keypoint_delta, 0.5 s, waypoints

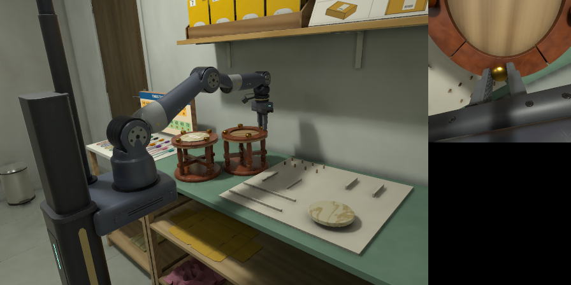R 205 385 1398, 0 100 0, -47 0 88, 25. Base. Camera 583, -2 31 95, 100 7 0

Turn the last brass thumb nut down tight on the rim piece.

R500501499467500524535500477 B500500500
